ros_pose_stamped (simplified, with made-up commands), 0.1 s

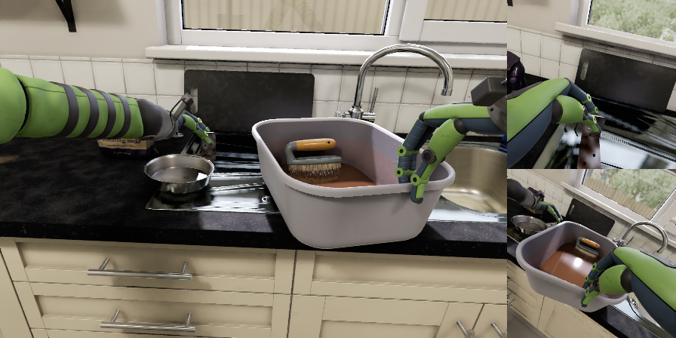R 591 -501 122, 15 17 -97, 97 18 18, 7, tips 15 27 147, 24 48 145, 6 50 144. L 973 -129 47, 50 -57 -66, -86 -44 -26, 0, tips 15 -33 146, 24 -46 144, 7 -48 144. Camera 164 -273 335, 91 2 -42, 3 -100 3
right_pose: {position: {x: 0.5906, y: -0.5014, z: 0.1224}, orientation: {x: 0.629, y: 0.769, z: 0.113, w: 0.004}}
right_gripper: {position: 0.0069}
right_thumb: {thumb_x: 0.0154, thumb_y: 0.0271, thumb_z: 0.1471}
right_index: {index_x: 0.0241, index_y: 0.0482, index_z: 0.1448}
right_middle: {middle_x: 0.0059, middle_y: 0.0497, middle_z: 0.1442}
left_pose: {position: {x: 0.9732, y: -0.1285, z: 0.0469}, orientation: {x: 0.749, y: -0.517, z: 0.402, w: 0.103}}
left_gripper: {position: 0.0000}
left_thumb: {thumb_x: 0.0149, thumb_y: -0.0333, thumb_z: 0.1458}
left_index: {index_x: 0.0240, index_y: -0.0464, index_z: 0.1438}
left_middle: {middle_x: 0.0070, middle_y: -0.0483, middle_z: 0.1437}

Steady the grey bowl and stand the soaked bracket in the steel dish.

right_pose: {position: {x: 0.5904, y: -0.5014, z: 0.1218}, orientation: {x: 0.629, y: 0.770, z: 0.111, w: 0.003}}
right_gripper: {position: 0.0000}
right_thumb: {thumb_x: 0.0171, thumb_y: 0.0450, thumb_z: 0.1460}
right_index: {index_x: 0.0208, index_y: 0.0354, index_z: 0.1392}
right_middle: {middle_x: 0.0057, middle_y: 0.0439, middle_z: 0.1407}
left_pose: {position: {x: 0.9613, y: -0.1254, z: 0.0901}, orientation: {x: 0.748, y: -0.517, z: 0.402, w: 0.103}}
left_thumb: {thumb_x: 0.0168, thumb_y: -0.0554, thumb_z: 0.1430}
left_index: {index_x: 0.0199, index_y: -0.0328, index_z: 0.1369}
left_middle: {middle_x: 0.0060, middle_y: -0.0407, middle_z: 0.1399}
